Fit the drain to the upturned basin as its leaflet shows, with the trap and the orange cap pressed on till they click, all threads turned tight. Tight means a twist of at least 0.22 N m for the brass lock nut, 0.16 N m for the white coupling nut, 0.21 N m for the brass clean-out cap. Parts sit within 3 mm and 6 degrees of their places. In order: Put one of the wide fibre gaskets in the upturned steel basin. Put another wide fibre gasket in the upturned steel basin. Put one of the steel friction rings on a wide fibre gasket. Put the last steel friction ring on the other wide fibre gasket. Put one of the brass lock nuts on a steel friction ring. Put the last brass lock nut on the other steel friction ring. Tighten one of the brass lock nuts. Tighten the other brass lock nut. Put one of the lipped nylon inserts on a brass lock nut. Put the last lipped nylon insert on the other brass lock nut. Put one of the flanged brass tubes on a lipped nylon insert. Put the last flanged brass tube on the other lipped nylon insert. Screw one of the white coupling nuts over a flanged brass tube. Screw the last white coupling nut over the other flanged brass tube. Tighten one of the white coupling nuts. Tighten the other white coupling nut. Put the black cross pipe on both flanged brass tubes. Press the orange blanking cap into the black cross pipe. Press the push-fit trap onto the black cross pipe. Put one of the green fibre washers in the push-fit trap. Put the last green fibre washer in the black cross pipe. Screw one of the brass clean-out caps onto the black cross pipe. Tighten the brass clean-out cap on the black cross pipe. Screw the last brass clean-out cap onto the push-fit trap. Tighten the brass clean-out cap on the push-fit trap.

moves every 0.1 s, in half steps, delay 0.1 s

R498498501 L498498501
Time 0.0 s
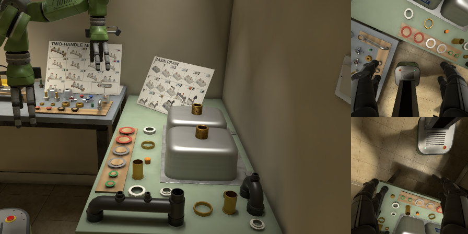C522 R395586461500600500460500592126t518426647i518574647m482574647r482426647e322545470 L426569559500600500539500408126t518574647i518426647m482426647r482574647e351521560

hold
Re504512499 Le502496501
hold
hold
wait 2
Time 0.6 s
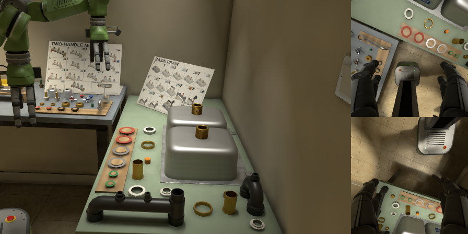C522 R395585461500600500460500592126t518426647i518574647m482574647r482426647e322546470 L426569559500600500539500408126t518574647i518426647m482426647r482574647e351521560

B501500499
B506499495
B514497489
B523494482
B531492476
B538490470
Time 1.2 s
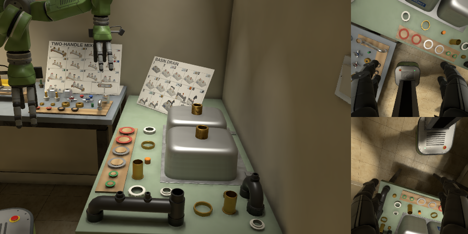C522 R398585459500600500463500593126t518426647i518574647m482574647r482426647e327546470 L432568556500600500537500407126t518574647i518426647m482426647r482574647e358521559

B543489465
B547488461
B550487459
B552486458
B552486458
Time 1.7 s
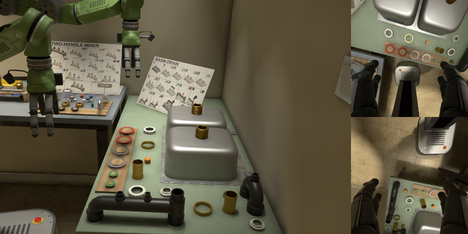C522 R416586447500600500476500597126t518426647i518574647m482574647r482426647e346546469 L464569539500600500524500403126t518574647i518426647m482426647r482574647e389521552

B550486459
B547487462
B544489465
R494498500 B538491469
B531492475
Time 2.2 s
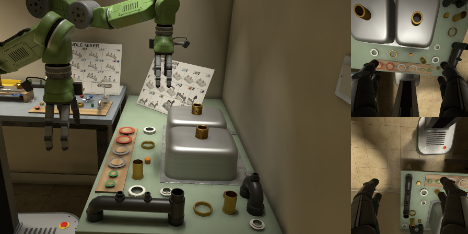C522 R434586432500600500491500600126t518426647i518574647m482574647r482426647e367546464 L495569515500600500509500400126t518574647i518426647m482426647r482574647e422521540

B523494481
B515497488
B506499495
hold
hold
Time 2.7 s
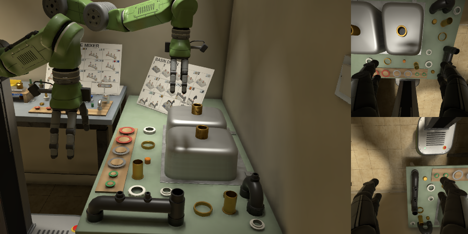C522 R440586424500600500498500600126t518426647i518574647m482574647r482426647e375546461 L506569504500600500502500400126t518574647i518426647m482426647r482574647e435521533

hold
hold
hold
hold
hold
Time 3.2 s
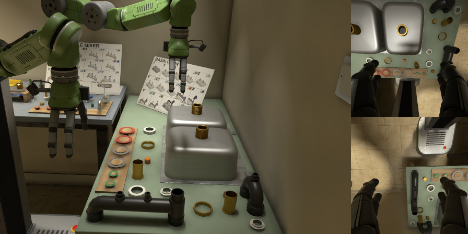C522 R440586425500600500497500600126t518426647i518574647m482574647r482426647e376546461 L505569505500600500503500400126t518574647i518426647m482426647r482574647e435521533

hold
hold
L488506513500492500500t500495500i500505500m500505500r500495500
L480520525500482500500t500489500i500511500m500511500r500489500
L465540546500472500500t500488500i500512500m500512500r500488500
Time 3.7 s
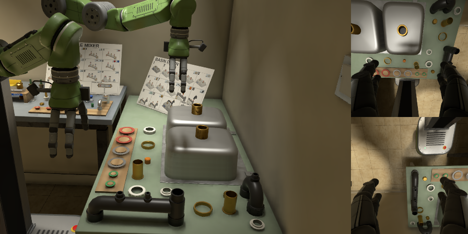C522 R439586425500600500497500600126t518426647i518574647m482574647r482426647e376546461 L505570505500600500505500400126t518573647i518427647m482427647r482573647e434522534

L450556562500466500500t500490500i500511500m500511500r500489500
L439568576500462500500t500493500i500511500m500511500r500489500
L434572580500462500500t500495500i500511500m500511500r500489500
L433574582500462500500t500495500i500511500m500511500r500489500
L433576582500464500500t500494500i500510500m500510500r500490500
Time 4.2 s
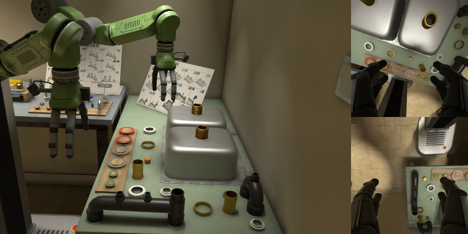C522 R440586425500600500497500600126t518426647i518574647m482574647r482426647e376546461 L492585522500600500536500407096t518558647i518445647m482445647r482555647e419538544

L433576582500464500500t500493500i500504500m500504500r500496500
L434576580502462501500t500492500i500504500m500504500r500496500
L434576580501462502500t500499500i500506500m500506500r500494500
L435576583502464501500t500485500i500529496m500529496r500471496
L435576583500464500500t500499500i500501500m500501500r500499500
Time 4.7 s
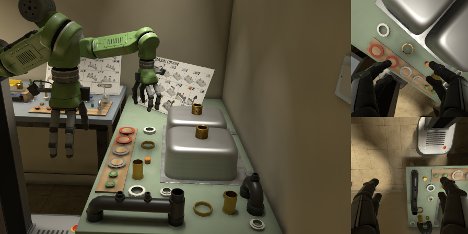C522 R440586425500600500497500600126t518426647i518574647m482574647r482426647e376546461 L474606545500600500567500425078t518548647i518455647m482455647r482545647e398551554

L434578580500462500500t500491499i500506499m500506499r500494499
L434578578502462501500t500504499i500485501m500485501r500515501
L437578577502464501500
L443576571502464501500
L450572560502464499500
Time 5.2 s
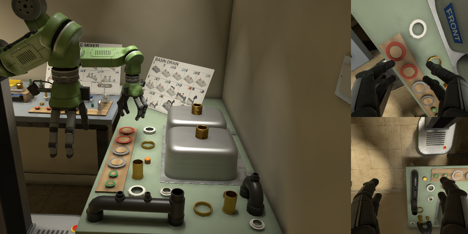C522 R440585425500600500497500600126t518426647i518574647m482574647r482426647e376546461 L457628567500600499588500453069t518544646i518459647m482459647r482541647e381556557

L467556540502470499500
L481536521502478501500
L493516508500488500500
hold
hold
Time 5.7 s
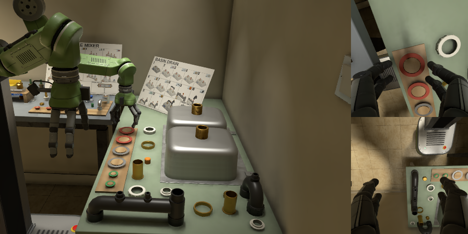C522 R440585425500600500497500600126t518426647i518574647m482574647r482426647e376546461 L449641577500600499597500476074t518545646i518455647m482455647r482545647e378558557

hold
hold
hold
L502508499
L505518497
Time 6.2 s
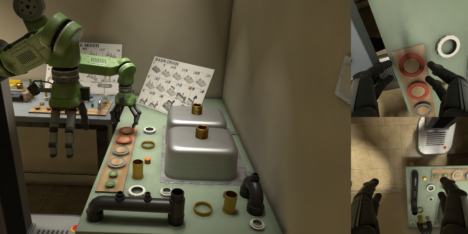C522 R440586425500600500497500600126t518426647i518574647m482574647r482426647e376546461 L450641577500600499597500476074t518545646i518455647m482455647r482545647e378558557

L505530497
L502538499501500498500t500497500i500503500m500503500r500497500
L501534498t500491500i500508500m500508500r500492500
L500520500t500487500i500512500m500512500r500488500
L498508499t500496500i500503500m500503500r500497500
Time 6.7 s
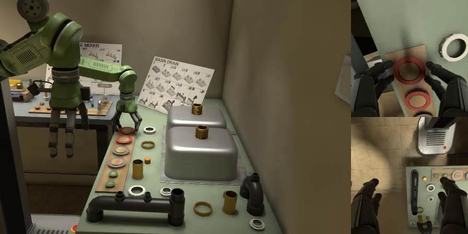C522 R440586425500600500497500600126t518426647i518574647m482574647r482426647e376546461 L451649576500600500597500476065t518540646i518459647m482459647r482541647e381559557

Lt500496500i500507500m500507500r500494500
Lt500494499i500512498m500512498r500490498
Lt500491499i500515498m500515498r500486498
hold
L499492502
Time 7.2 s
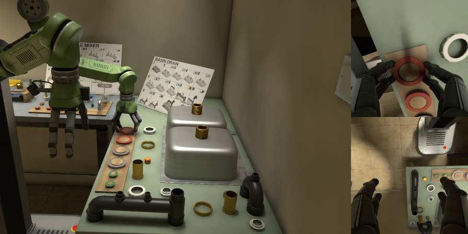C522 R440586425500600500497500600126t518426647i518574647m482574647r482426647e376546461 L451650576500600500597500476058t519536646i518462646m482462646r482537646e381559558

L500482500
L509470498
L521462500
L544442501
L565420499
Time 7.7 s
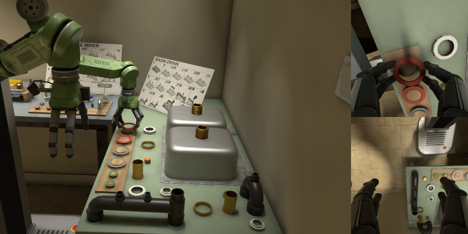C522 R440585425500600500497500600126t518426647i518574647m482574647r482426647e376546461 L454643576501600500597499476057t519536647i518463646m482463646r482537646e382558558

L578404499
L582398498
L582398498
L582398498
L582398498
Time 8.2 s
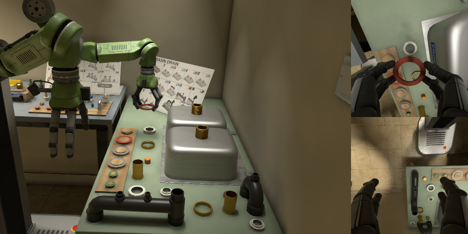C522 R440586425500600500497500600126t518426647i518574647m482574647r482426647e376546461 L476616576501600500597499476057t519536647i518463646m482463646r482537646e398554561

L582396498500498500500
L582398500
L582398500
L578404499
L568414498
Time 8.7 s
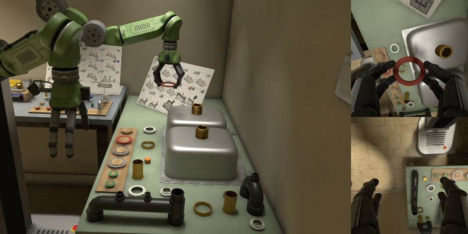C522 R440586425500600500497500600126t518426647i518574647m482574647r482426647e376546461 L499588575501600500597499477057t519536647i518463646m482463646r482537646e421540563

L549436498
L530460499
L511482499
L500492500
L498498501
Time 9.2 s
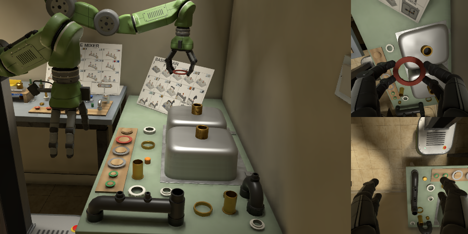C522 R440586425500600500497500600126t518426647i518574647m482574647r482426647e376546461 L509576574500600500597500477057t519536647i518463646m482463646r482537646e434529564

hold
hold
hold
Re505514497 Le502498501
hold
hold
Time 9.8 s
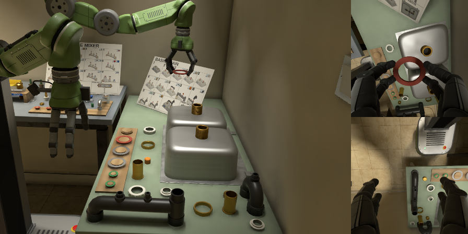C522 R440586425500600500497500600126t518426647i518574647m482574647r482426647e376547461 L509577574501600500597499477057t519536647i518463646m482463646r482537646e434529564

hold
hold
B502500500
B510500500
B522500500
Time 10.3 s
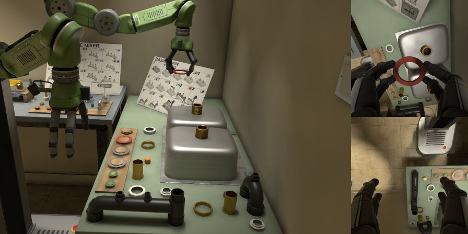C522 R440585425500600500497500600126t518426647i518574647m482574647r482426647e376548460 L510576574501600500597499477057t519536647i518463646m482463646r482537646e434529564

B533500500
B537499500
B535499500
B527500500
L490494499500500500500 B514500500
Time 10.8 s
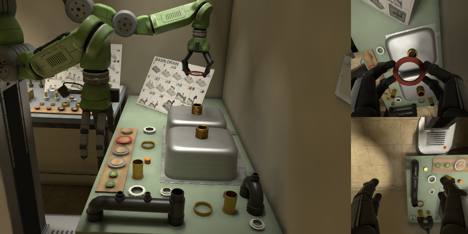C522 R459586425499600500497500600126t518426647i518574647m482574647r482426647e393548460 L529578575500600500597500477057t519536647i518463646m482463646r482537646e450529564

L479488500
hold
hold
hold
hold
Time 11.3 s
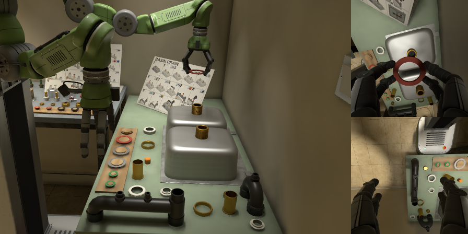C522 R457585425501600500497500600126t518426647i518574647m482574647r482426647e395548461 L527575575501600500597499477057t519536647i518463646m482463646r482537646e453529564

hold
hold
hold
hold
hold
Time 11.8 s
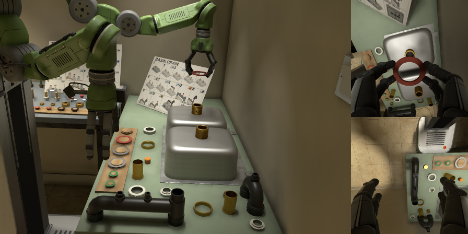C522 R460586425500600500497500600126t518426647i518574647m482574647r482426647e396548461 L530577574500600500597500477057t519536647i518463646m482463646r482537646e454529564

R498504499 L498504499
R502518501e505518497 L502518501e504516499
R504534501e502534499 L502534501e502532501
R500546500e500544500 L500546500e500542500
R498550499e500548500 L498548499e500546500
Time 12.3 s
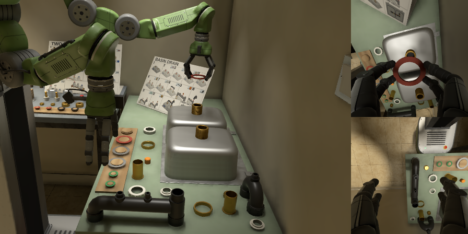C522 R460591425500600500497500600126t518426647i518574647m482574647r482426647e396552461 L529582575500600500597500477057t519536647i518463646m482463646r482537646e454533565

R496546501e500546500 L496544499e500546500
R496542501e500544500 L496540499e502542501
R498540499e502542499 L496540499e502542501
R498540499e502542499 L498540499e502542501
R498540499e502542499 L500540500e502540501
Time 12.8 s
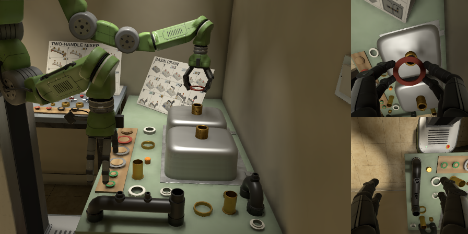C522 R460604425500600500497500600126t518426647i518574647m482574647r482426647e396564461 L529595574500600500597500477057t519536647i518463646m482463646r482537646e454545564

R498538499e502540499 L499538502e502540501
R498530499e502534499 L498528501e502536501
R498514501e502520499 L496512499e502522501
L496502499
R498500499
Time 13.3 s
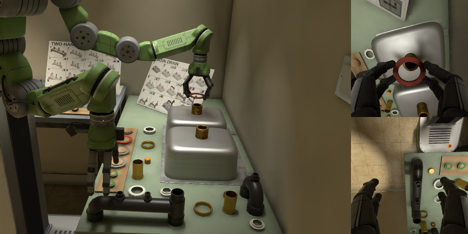C522 R460611425500600500497500600126t518426647i518574647m482574647r482426647e396574461 L529602574500600500597500477057t519536647i518463646m482463646r482537646e454555564

hold
hold
L502514501
L504530501
L502538501
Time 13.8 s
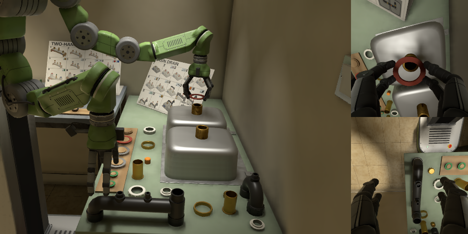C522 R460611425500600500497500600126t518426647i518574647m482574647r482426647e396574461 L529605574500600500597500477057t519536647i518463646m482463646r482537646e454555564

L499534502
L499520502
hold
hold
L496498499
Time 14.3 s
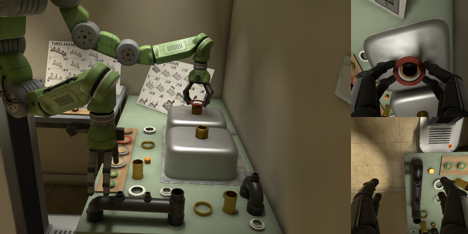C522 R460611425500600500497500600126t518426647i518574647m482574647r482426647e396574461 L530610575500600500597500477057t519536647i518463646m482463646r482537646e454557565

hold
hold
hold
Lt500491498
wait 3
L498504499
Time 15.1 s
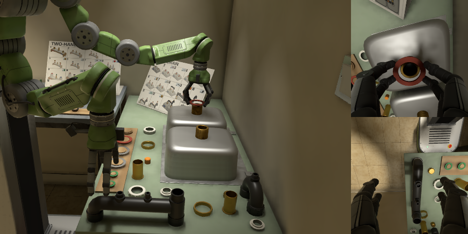C522 R460611425500600500497500600126t518426647i518574647m482574647r482426647e396574461 L530610575500600500597500477057t519536646i518463646m482463646r482537646e454558564

L501510498
L501514498
L498516499
L498526499
L498534501
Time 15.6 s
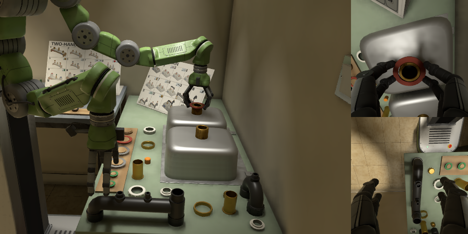C522 R460611425500600500497500600126t518426647i518574647m482574647r482426647e396574461 L530614574500600500597500477057t519536646i518463646m482463646r482537646e454558564

L498530501
L498518499
L498508499
hold
hold
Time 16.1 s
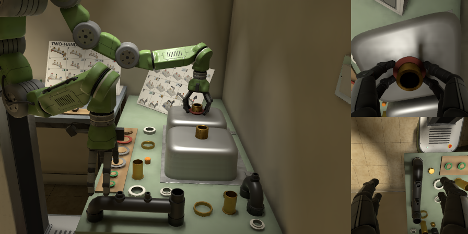C522 R460611425500600500497500600126t518426647i518574647m482574647r482426647e396574461 L530620574500600500597500477057t519536646i518463646m482463646r482537646e454560564

hold
Lt500496499i500506499m500506499r500494499
Lt500501500i500501500m500501500r500499500
Li500499500m500499500r500501500
Lt500501500i500498500m500498500r500501500
Lt500502500i500498500m500498500r500502500
Lt500503500i500497500m500497500r500503500
Lt500506500i500495500m500495500r500505500
Li500496500m500496500
Lt500503500
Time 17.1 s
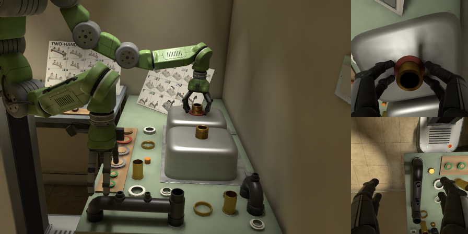C522 R460611425500600500497500600126t518426647i518574647m482574647r482426647e396574461 L530620574500600500597500477066t519541646i518459646m482459646r482541647e453560564

hold
hold
hold
L498484499t500501500i500499500m500498500r500502500
L498466499
L496444499m500499500
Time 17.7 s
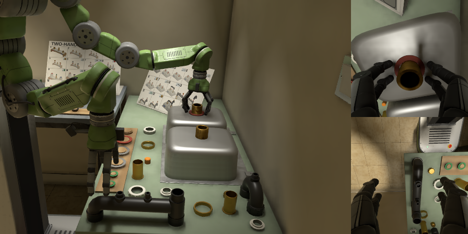C522 R460611425500600500497500600126t518426647i518574647m482574647r482426647e396574461 L530619574500600500597500477072t519544646i518456646m482456646r482544647e453560564

L488432498i500499500
L463446491
L437468481
L408496472
L388518468
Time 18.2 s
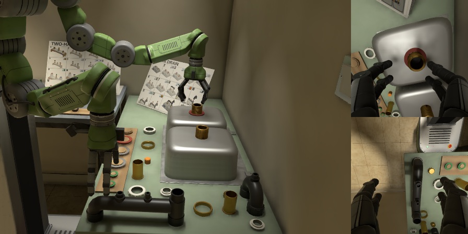C522 R460611425500600500497500600126t518426647i518574647m482574647r482426647e396574461 L523606572501600500597499477073t519545646i518455646m482455646r482545647e447560563

L381532466
L383540466
L383544466
L383546466499502504500
L383548466
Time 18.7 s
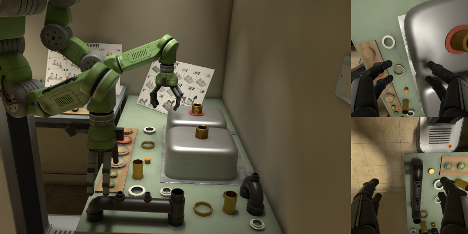C522 R460611425500600500497500600126t518426647i518574647m482574647r482426647e396574461 L492614564501600500597499477073t519545646i518455646m482455646r482545647e417571558

L385550465
L387554468
L392558469
L408566474
L427568480
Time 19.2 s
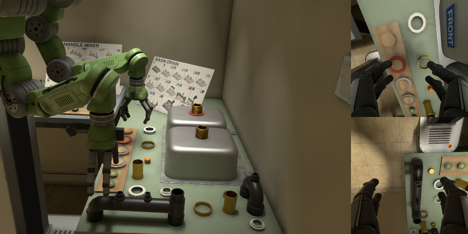C522 R460611425500600500497500600126t518426647i518574647m482574647r482426647e396574460 L462628555500600500597500476073t519545646i518455646m482455646r482545647e385577557

L455556489
L483540495
L496520499
L498506499
hold
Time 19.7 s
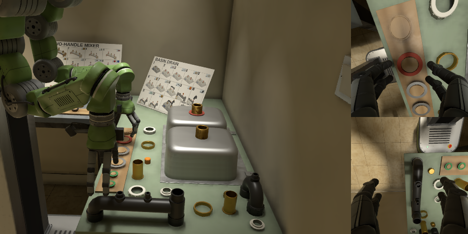C522 R459611425500600500497500600126t518426647i518574647m482574647r482426647e396574461 L451641552500600500597500476073t519545646i518455646m482455646r482545647e375578559

hold
hold
L499508502
L501518502
L502532501
